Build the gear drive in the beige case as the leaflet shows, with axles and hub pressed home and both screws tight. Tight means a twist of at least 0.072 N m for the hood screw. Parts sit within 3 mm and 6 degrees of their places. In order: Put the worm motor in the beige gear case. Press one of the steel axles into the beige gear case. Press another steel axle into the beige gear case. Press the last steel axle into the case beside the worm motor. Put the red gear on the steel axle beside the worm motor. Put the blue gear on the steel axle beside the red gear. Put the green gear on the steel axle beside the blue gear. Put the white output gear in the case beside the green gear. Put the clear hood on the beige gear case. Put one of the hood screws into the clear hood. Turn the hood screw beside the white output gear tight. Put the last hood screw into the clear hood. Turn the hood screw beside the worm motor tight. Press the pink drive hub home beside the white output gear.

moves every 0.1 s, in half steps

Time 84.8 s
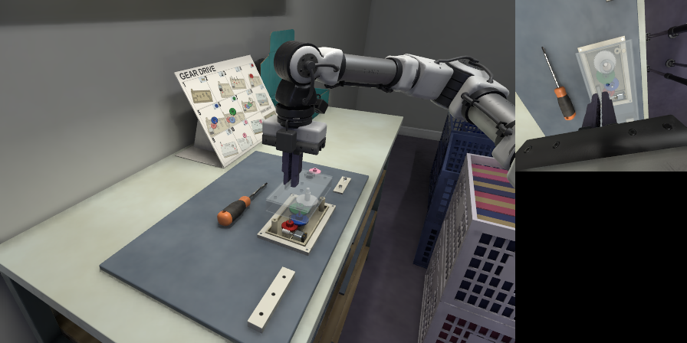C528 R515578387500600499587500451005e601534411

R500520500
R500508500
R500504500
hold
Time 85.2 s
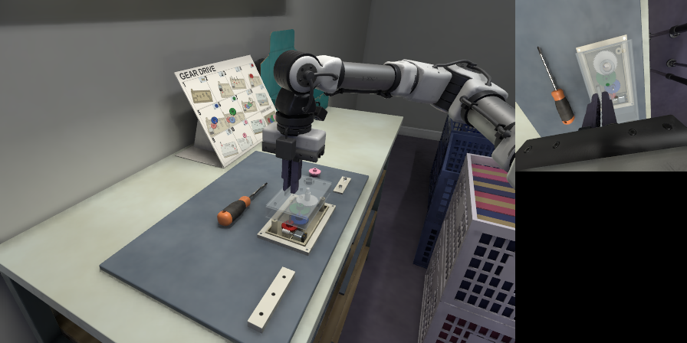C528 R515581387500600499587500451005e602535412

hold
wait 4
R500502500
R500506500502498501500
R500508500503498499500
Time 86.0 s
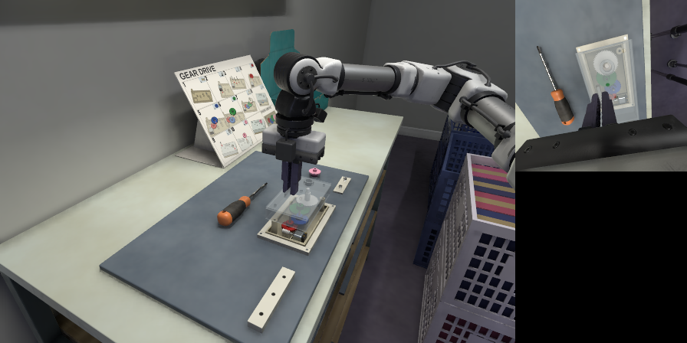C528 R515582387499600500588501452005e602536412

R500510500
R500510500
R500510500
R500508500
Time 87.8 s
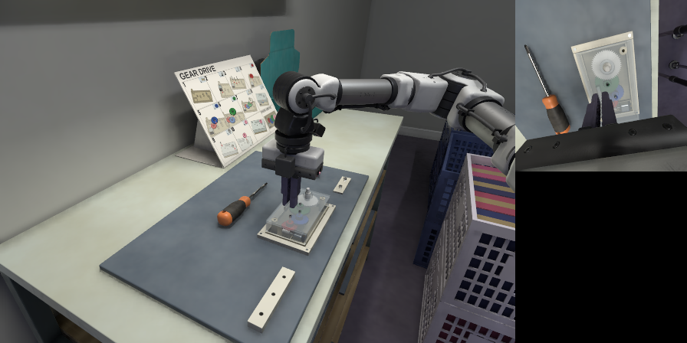C528 R515589387500600500588500452005e602539412

hold
hold
hold
hold
hold
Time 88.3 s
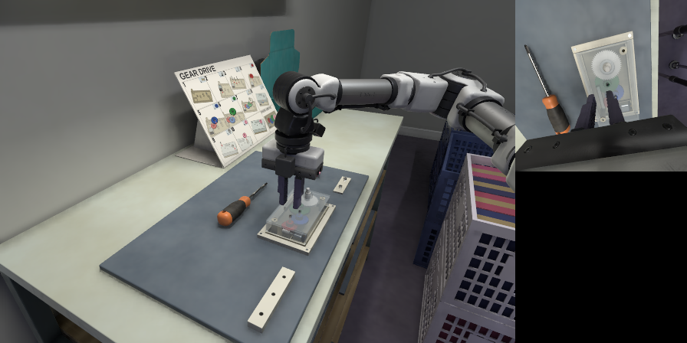C528 R515589387500600501587500452020e602539412

R500494500
R500482500
R502472504500498500500
R509466511502490501500
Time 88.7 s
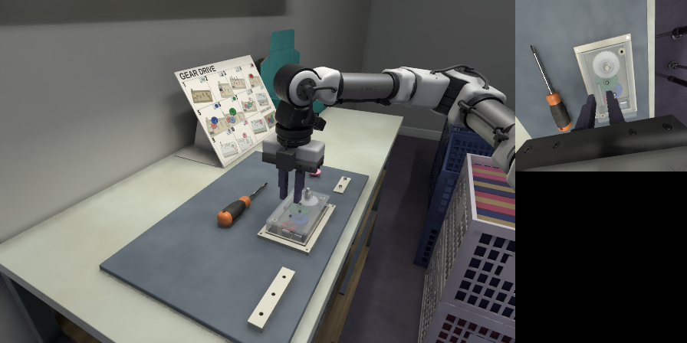C528 R515586387500600500588500452020e602537412

R520468520500480500500
R532472531500468500500
R547480545500452500500e560496492
R561488557499438502500e575490485
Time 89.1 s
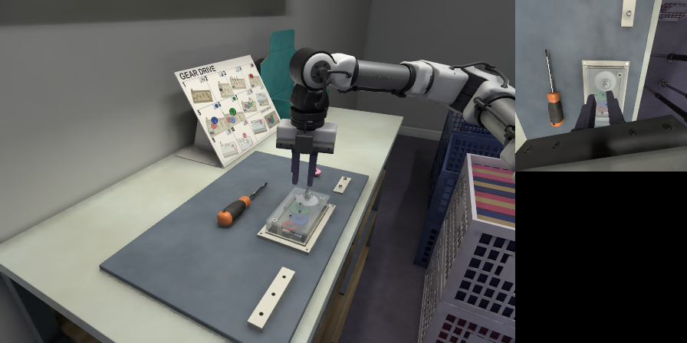C528 R524580395499600501598501480020e610536411

R570494565500430500500e583504483
R576500570500424500500e585498477
R576508570500424500500e583498473
R570514565500428500500
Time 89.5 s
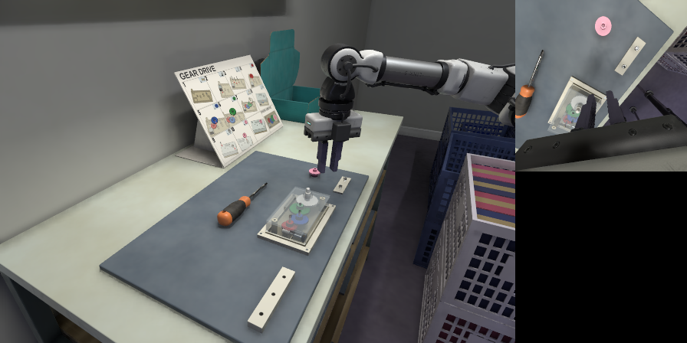C528 R540580409499600500594501533020e628536406

R559520556500438500500
R547526545500450500500
R534530532501464498500
R523534520501476498500
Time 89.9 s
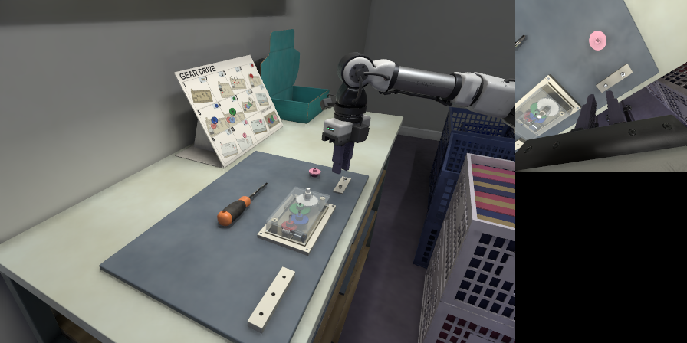C528 R549586418499600499578501562020e637542402

R512532510500488500500
R504520505500496500500
R499510502
hold
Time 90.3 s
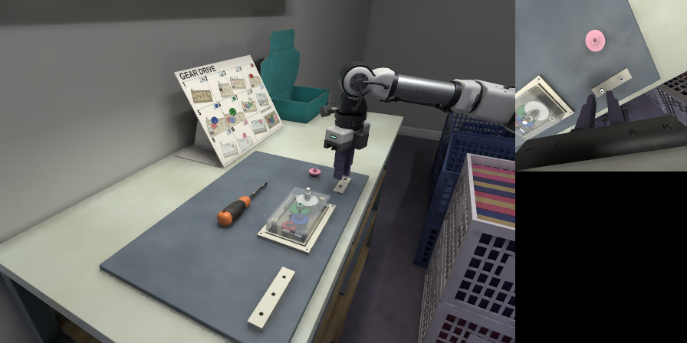C528 R550590419499600499576501565020e639545402

R500502500
hold
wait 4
R500510500503500499500
R502522501
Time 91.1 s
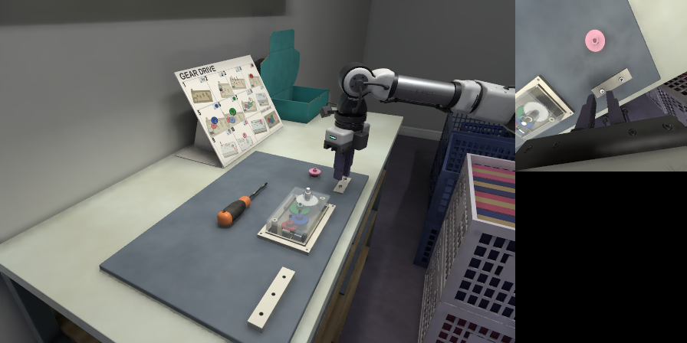C528 R550590419499600500576501565020e639545402

R502528501
R503528499
R501524498
R500516500
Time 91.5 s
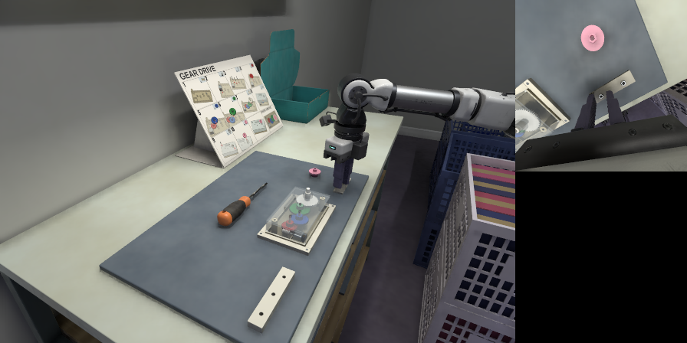C528 R551596419500600500576500565020e639548401

R500508500
R500504500
hold
hold
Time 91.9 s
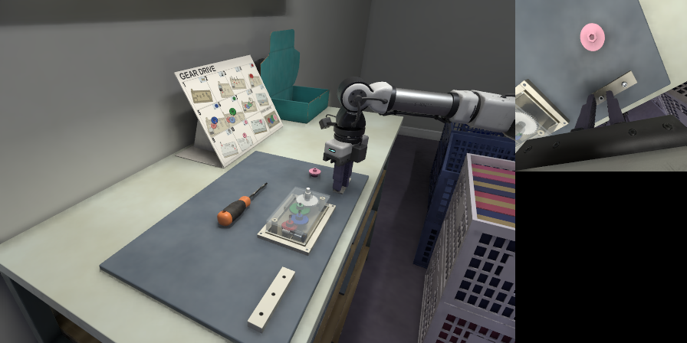C528 R551598419500600500576500565020e639549401

R500500500500500500480
hold
hold
hold
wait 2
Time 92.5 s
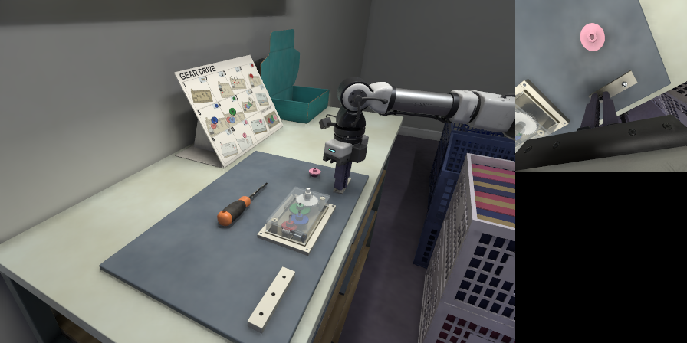C528 R551598419500600500576500565008e639549401

R500498500
R500490500
R498480499
R496470492500494500500
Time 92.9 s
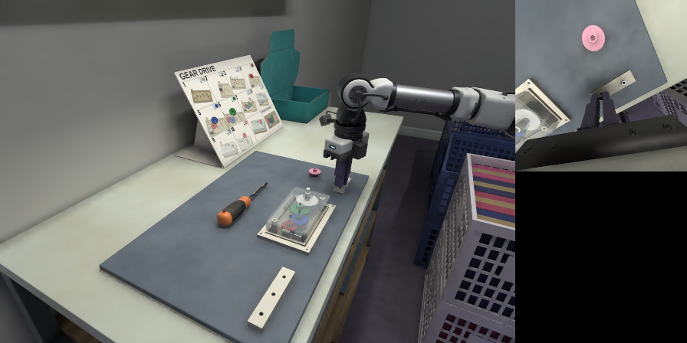C528 R550595418500600500576500565008e639547401

R488462482500486500500
R477458466501474498500
R466458449501462498500
R455458434500450500500
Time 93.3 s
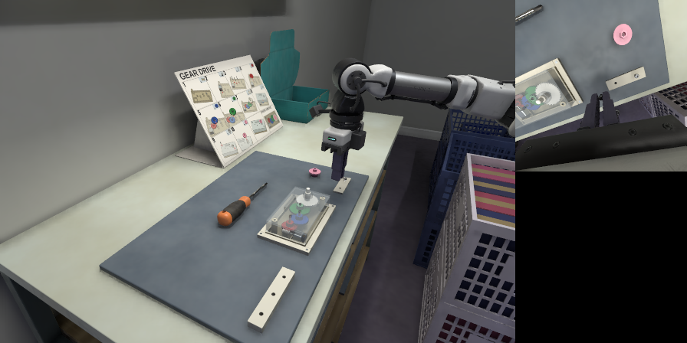C528 R545586410500600501559499581008e635543403

R450462426499444502500
R456472433498450499500
R464482445498462499500
R475494465500474500500
